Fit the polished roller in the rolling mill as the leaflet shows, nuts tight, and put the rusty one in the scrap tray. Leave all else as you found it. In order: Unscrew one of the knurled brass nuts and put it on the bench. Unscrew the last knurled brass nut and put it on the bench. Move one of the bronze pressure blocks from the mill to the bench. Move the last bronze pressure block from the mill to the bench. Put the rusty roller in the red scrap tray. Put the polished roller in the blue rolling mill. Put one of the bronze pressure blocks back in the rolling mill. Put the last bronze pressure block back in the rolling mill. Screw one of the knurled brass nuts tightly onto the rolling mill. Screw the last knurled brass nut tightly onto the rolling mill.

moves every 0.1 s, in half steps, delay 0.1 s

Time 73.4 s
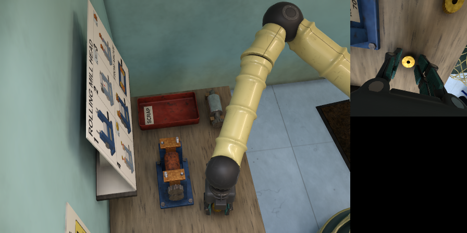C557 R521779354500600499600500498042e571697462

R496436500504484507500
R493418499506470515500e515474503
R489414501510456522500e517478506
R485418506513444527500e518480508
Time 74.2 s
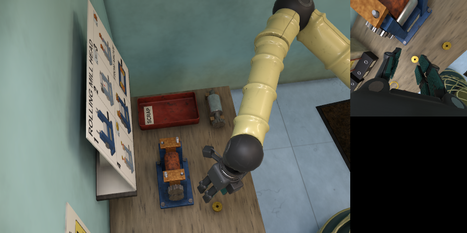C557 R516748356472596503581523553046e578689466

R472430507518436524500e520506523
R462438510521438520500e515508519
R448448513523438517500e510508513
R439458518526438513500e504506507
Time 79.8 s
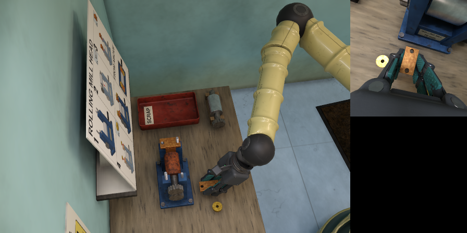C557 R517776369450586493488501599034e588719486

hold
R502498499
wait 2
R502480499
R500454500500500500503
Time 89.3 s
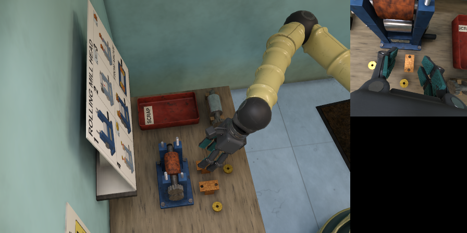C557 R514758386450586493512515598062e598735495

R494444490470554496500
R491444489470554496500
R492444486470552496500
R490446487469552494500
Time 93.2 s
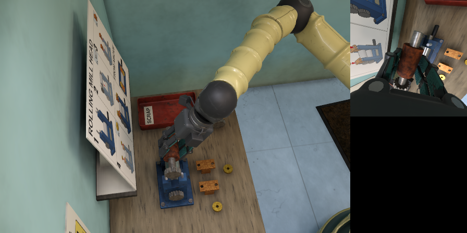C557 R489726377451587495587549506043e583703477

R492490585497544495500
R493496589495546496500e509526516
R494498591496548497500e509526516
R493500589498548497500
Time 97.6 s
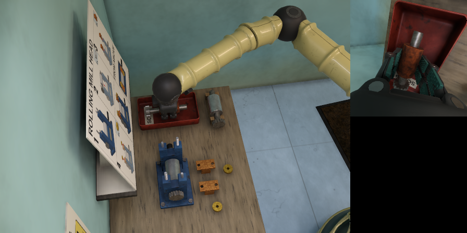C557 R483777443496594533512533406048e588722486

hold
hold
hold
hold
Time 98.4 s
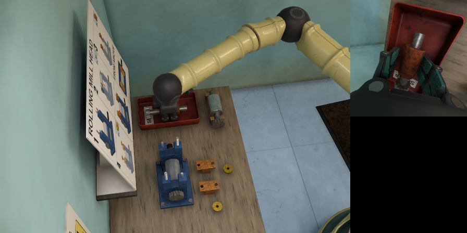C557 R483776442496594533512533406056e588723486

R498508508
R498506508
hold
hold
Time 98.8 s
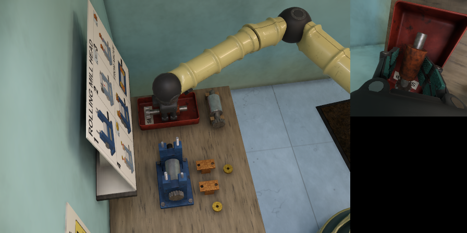C557 R483777443496594533512533406057e588724487

hold
hold
hold
hold
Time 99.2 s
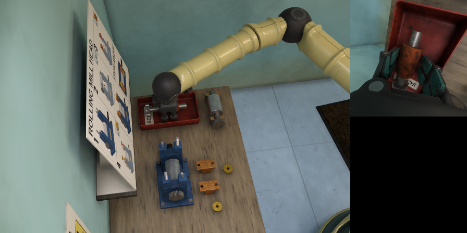C557 R483777444496595532512532406056e588724487

R501498497
R500490491
R500470484
R503448477502500499510
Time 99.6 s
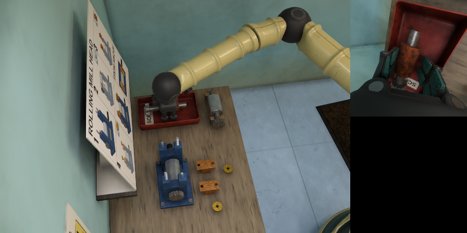C557 R482777443496595532512533406056e588724487

R515432473502492499500
R524428473500482500500
R538446481500466500500
R549470493500452500500
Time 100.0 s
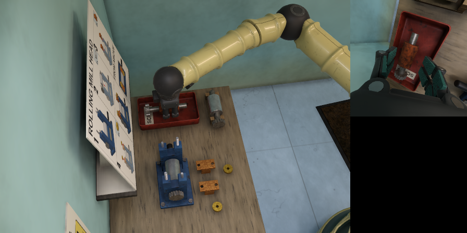C557 R484765439494595532518533407066e588720486

R555490504500444500500
R558498509500440500500
R557502512499438498500
R555502513499438498500e558596529
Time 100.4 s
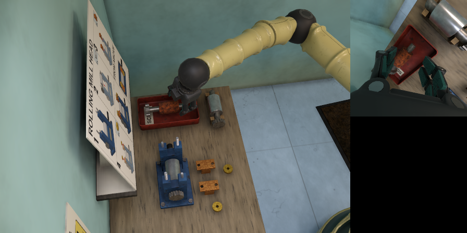C557 R496760439481594527553533422066e599735495

R553504514499438498500e560584526
R554502515499440498500
R556500514499440498500e557568516
R558498509500438500500e559556515
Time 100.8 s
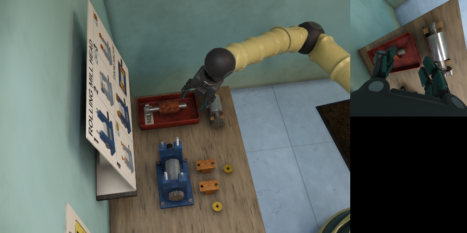C557 R508760442471595515583533455066e611755500

R559496508500438500500
R556494505499442498500e548544508
R544494501499456498500e542522509
R531496498500470500500e528510505
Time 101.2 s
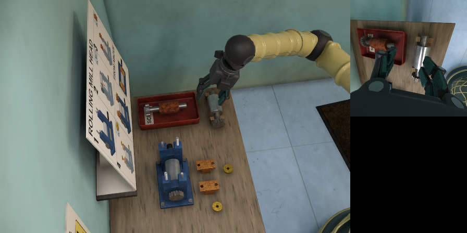C557 R521759445467594500594533497066e624767503

R517496497502484499500
hold
hold
hold
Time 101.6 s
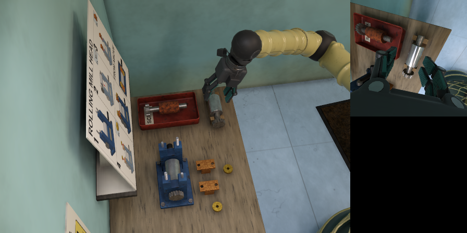C557 R525759445468595496594532511066e627768504

hold
hold
R499500498
R499498498
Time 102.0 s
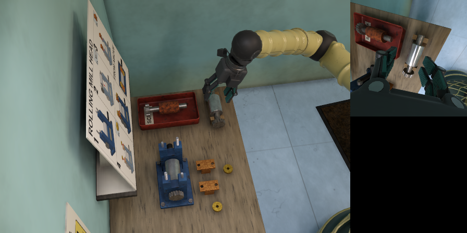C557 R525758445468595496594532511066e627768504

hold
R500500500
hold
hold
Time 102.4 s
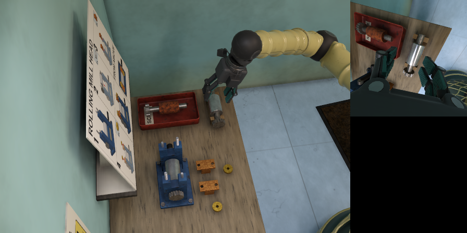C557 R525758444468595496594532511066e627768504

R500512500
R501528497
R501544497
R501554497
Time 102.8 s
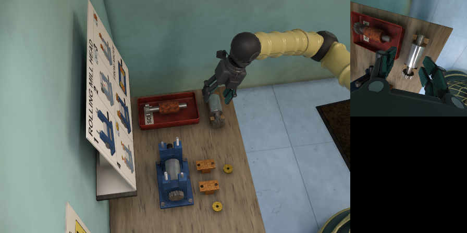C557 R525762444468595496594532511066e628769504

R502554499
R502544499
R503530496
R501518497
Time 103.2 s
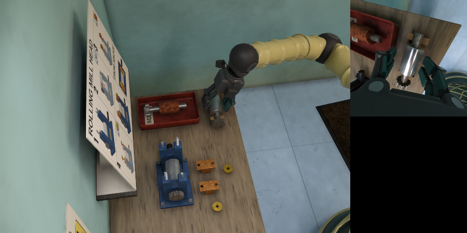C557 R525773445468595496594532511066e633772505

R502508499
hold
hold
R501498497500500500466
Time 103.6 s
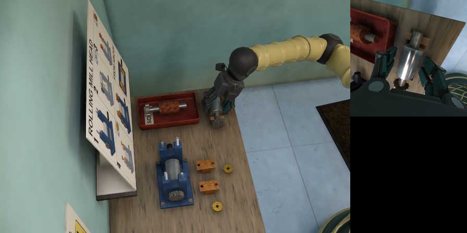C557 R525776444468595496594532511066e634773505

hold
hold
hold
hold
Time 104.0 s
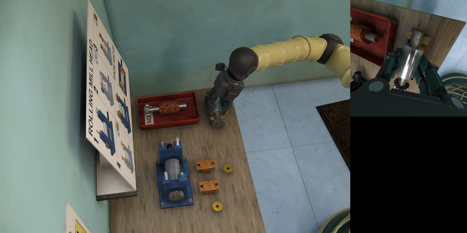C557 R525775444468595496594532511043e634773505

hold
R500494500
R500488500
R502474499e489500497
R503454496
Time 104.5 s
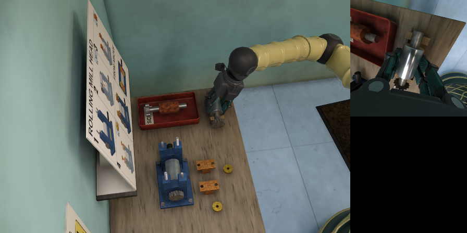C557 R524775444469595496594532511043e634773505

R499428489499500503500
R497402479
R491394459500500504500
R485396440501500506500
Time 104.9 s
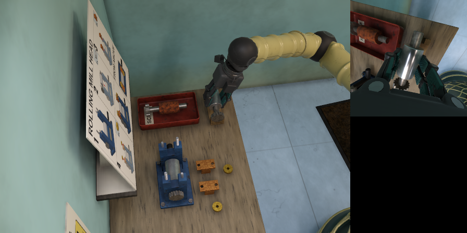C557 R523764445468595495594532510043e628768504

R479400427502500508500
R477402421501500511500
R475406422499498510500
R471408424499498510500
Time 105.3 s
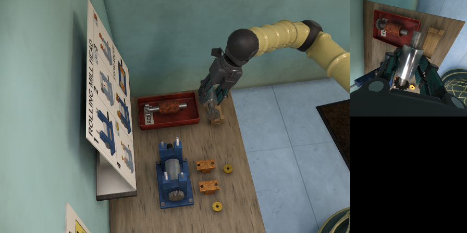C557 R517745432464593495593537510043e613751502

R467420425500500509500
R463434422499500507500
R459452420497500506500
R456466417498500508500
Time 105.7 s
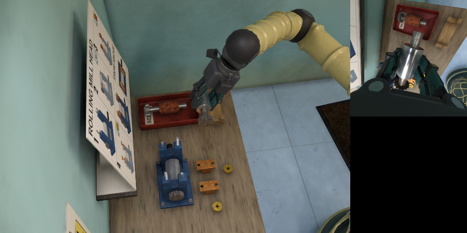C557 R510728415459591495590542510043e600733495

R453480416498500508500
R451490413
R448494415498500505500
R450496418497500506500
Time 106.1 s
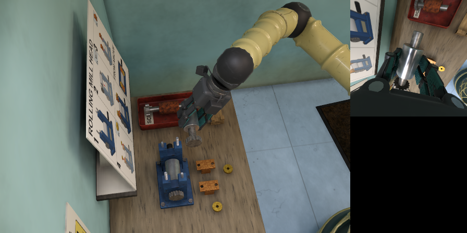C557 R501723395455589495588545510043e589718487

R455504431497500506500
R462514448
R472528470497500504500
R481540487
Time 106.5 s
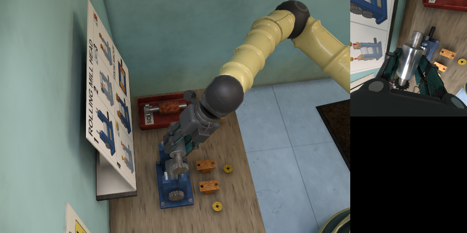C557 R492724376452587495587549510043e581709477

R493544495497500502500
R502544499
R505536502
R505522502
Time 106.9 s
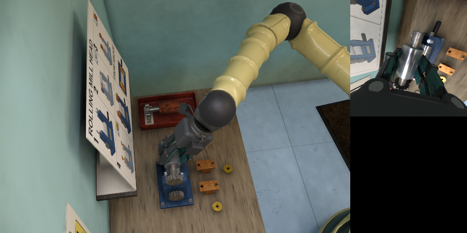C557 R489735374451587494586549510043e579711477

R503506501
hold
hold
hold
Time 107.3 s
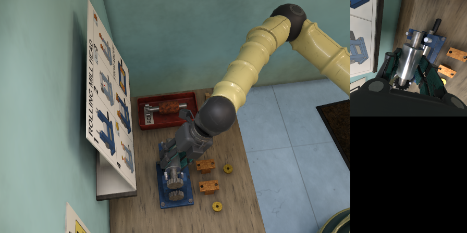C557 R489739374451587494586549510043e580712478

R504492500
hold
R506490499
R506488499
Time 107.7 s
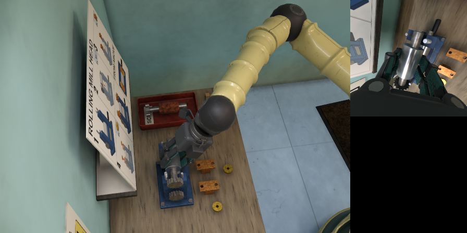C557 R489739374451587494586549510043e580712478

hold
hold
hold
R503494498
R503496498
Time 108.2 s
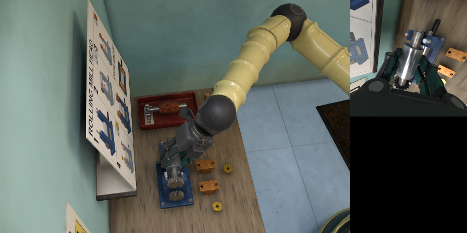C557 R489739374451587494586549510043e580712478

R503500498
R502504499
R502510499
R503516498
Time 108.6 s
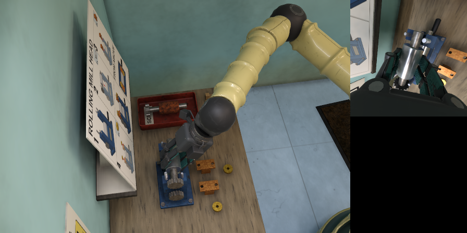C557 R489741374451587494586549510043e580713478

R504520500
R504522500e500518504
R503520498
R503520498
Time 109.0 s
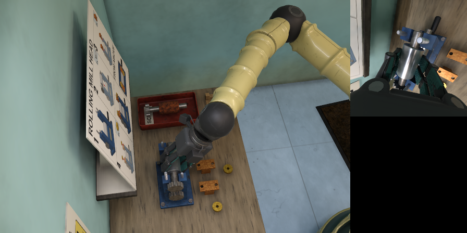C557 R489747374451587494586549510043e580715479

R503512498
R503506498
hold
hold
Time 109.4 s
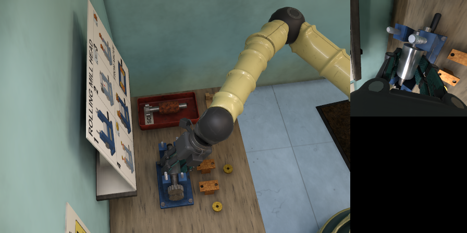C557 R489751374451587494586550510043e580717479

R503500498500500500517
hold
R502500499
hold
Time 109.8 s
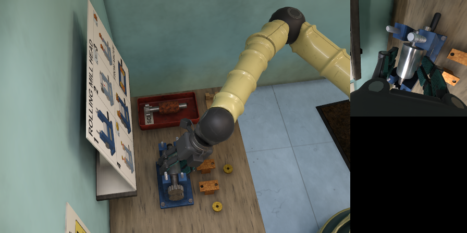C557 R489751374451587494586550510060e580717479

hold
R502500499
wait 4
R500500500
R499500498
